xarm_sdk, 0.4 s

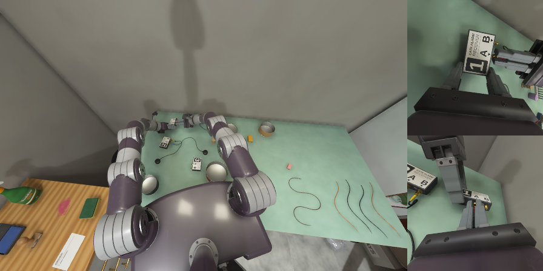R 681 -2 64, 44 77 -47, 83 -14 55, 8. L 665 55 39, 29 -61 -73, -44 -77 47, 54. Base. Camera 14 -18 844, 54 -15 -83, -26 -97 0
right.set_servo_cartesian([681.1, -1.5, 63.8, 130.4, -44.1, 119.6])
right.set_gripper_position(68)
left.set_servo_cartesian([664.7, 54.5, 39.0, 147.6, -29.6, -12.3])
left.set_gripper_position(491)
base.move(0.0, 0.0, 0.0)

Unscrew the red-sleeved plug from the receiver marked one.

right.set_servo_cartesian([681.6, -2.2, 63.7, 118.1, -0.5, 150.1])
right.set_gripper_position(0)
left.set_servo_cartesian([664.8, 55.1, 39.4, 147.0, -29.5, -12.1])
left.set_gripper_position(401)
